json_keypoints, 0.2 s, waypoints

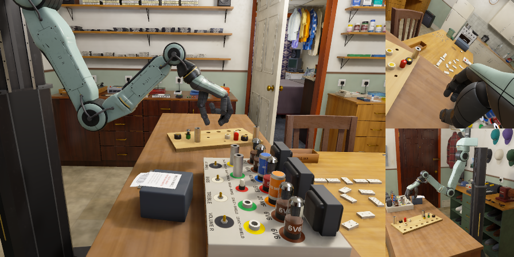R 587 231 156, 5 2 -100, 93 37 6, 28, tips 20 33 149, 31 80 150, 8 80 149, -13 48 80. Base. Camera 863 -609 388, -38 88 -29, 92 40 1
{"arm": {"points": [580.4, 229.1, 275.9, 564.3, 222.2, 154.7, 609.1, 240.4, 157.4], "thumb": [19.6, 32.5, 148.9], "index": [31.0, 80.0, 150.1], "middle": [7.9, 80.2, 149.4], "ring": [-13.3, 48.2, 79.7]}, "base": [0.0, 0.0, 0.000]}

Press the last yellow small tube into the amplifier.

{"arm": {"points": [548.7, 271.9, 268.8, 532.0, 266.2, 147.6, 578.2, 281.2, 150.3], "thumb": [19.6, 32.3, 148.9], "index": [31.0, 80.1, 150.0], "middle": [7.9, 80.3, 149.4], "ring": [-13.3, 48.2, 80.2]}}
